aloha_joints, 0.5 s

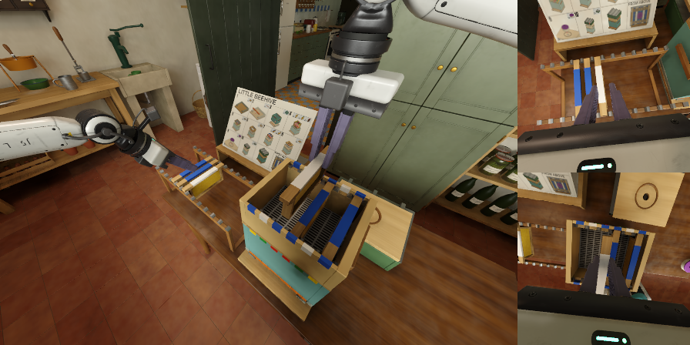R joints 114 33 -88 97 111 -101 -73, 433 -130 420, 1 1 -100, -64 -76 -1, 19. L joints 103 57 -113 97 -82 42 -4, 590 234 257, 44 -37 -82, -64 -77 0, 25. Torso joints 376. Base. Camera 152 0 649, 72 0 -70, 0 -100 0
[1.795, 0.998, -1.972, 1.685, -1.432, 0.735, -0.062, 0.19, 1.981, 0.576, -1.534, 1.697, 1.945, -1.767, -1.275, 0.15, 0.376, 0.000, 0.000, 0.000]

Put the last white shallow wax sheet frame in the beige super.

[1.646, 0.965, -1.985, 1.596, -1.459, 0.604, -0.124, 0.19, 1.972, 0.779, -1.509, 1.888, 1.956, -1.798, -1.279, 0.00, 0.376, 0.000, 0.000, 0.000]
